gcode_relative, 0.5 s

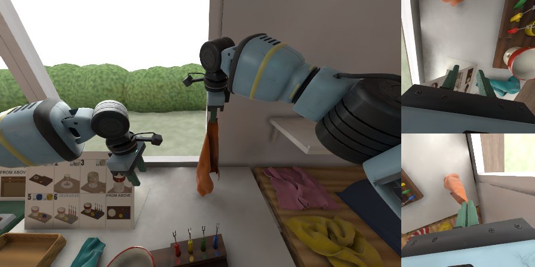R 647 -44 390, 30 -1 -95, 95 0 30, 2. L 504 197 254, 14 -3 -99, -99 3 -14, 42. Base. Head 0 29. Camera 193 0 576, 88 0 -48, 0 -100 0

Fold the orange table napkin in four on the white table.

T1 G91 G1 X0.0 Y0.0 Z0.0 A0.0 B0.0 C0.0 S0.0
